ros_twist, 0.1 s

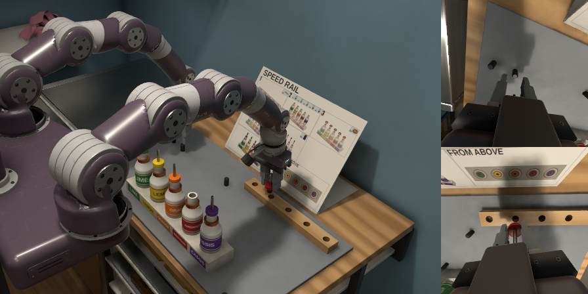R 619 -99 940, 10 1 -100, 17 -99 0, 29. L 566 266 916, -1 0 -100, 16 -99 -1, 32. Base. Camera -188 -831 1806, 53 63 -57, 78 -62 4

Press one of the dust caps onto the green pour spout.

right_twist: {linear: {x: -0.182, y: 0.019, z: 0.140}, angular: {x: -0.05, y: 0.04, z: 0.15}}
right_gripper: {position: 0.000}
left_twist: {linear: {x: 0.000, y: 0.000, z: 0.000}, angular: {x: 0.00, y: 0.00, z: 0.00}}
left_gripper: {position: 0.032}
cmd_vel: {linear: {x: 0.000, y: 0.000}, angular: {z: 0.00}}
